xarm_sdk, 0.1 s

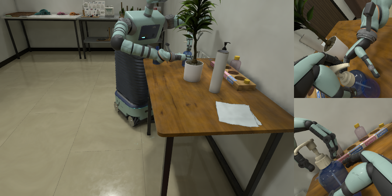R 592 9 804, -32 92 -21, 94 33 0, 81, tips 13 -7 104, 18 86 105, 3 85 105. L 587 26 855, 0 0 -100, -76 65 0, 42, tips 13 -12 104, 20 -66 105, 5 -67 105. Base. Camera 1445 -951 1180, -70 52 -49, 58 81 2
right.set_servo_cartesian([591.8, 9.1, 804.4, -179.9, -78.1, 109.1])
right.set_gripper_position(850)
right.move_thumb(12.6, -7.4, 104.2)
right.move_index(17.9, 86.1, 105.2)
right.move_middle(3.3, 85.5, 105.2)
left.set_servo_cartesian([587.2, 25.5, 855.4, -180.0, 0.0, -130.4])
left.set_gripper_position(440)
left.move_thumb(12.6, -12.0, 104.4)
left.move_index(20.2, -66.3, 105.3)
left.move_middle(5.2, -66.5, 105.2)
base.move(0.0, 0.0, 0.0)

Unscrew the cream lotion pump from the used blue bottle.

right.set_servo_cartesian([584.9, 28.6, 804.5, -180.1, -78.0, 109.2])
right.set_gripper_position(834)
right.move_thumb(12.5, -5.9, 104.3)
right.move_index(17.9, 84.5, 105.2)
right.move_middle(3.4, 84.9, 105.3)
left.set_servo_cartesian([587.2, 25.4, 855.5, -180.0, 0.0, -130.4])
left.set_gripper_position(444)
left.move_thumb(12.7, -11.4, 104.4)
left.move_index(20.2, -66.4, 105.3)
left.move_middle(5.2, -66.6, 105.1)
